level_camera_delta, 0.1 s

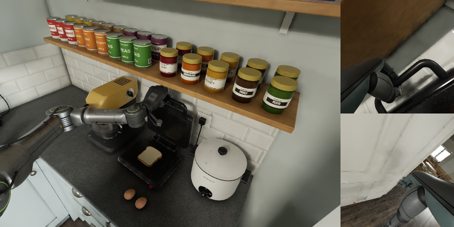R 325 339 -435, 0 100 0, 98 0 19, 114, tips 18 -13 147, 25 124 148, 5 125 149, -15 125 145, -33 123 122. L 11 502 791, 36 58 73, -35 81 -47, 1, tips 19 -46 146, 25 -64 148, 5 -67 147, -15 -71 144, -33 -73 130. Camera 865, 3 60 80, 100 -5 0

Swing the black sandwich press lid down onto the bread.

R500500500500500500500 L460507443503504494499t500500500i500500500m500500500r500499500
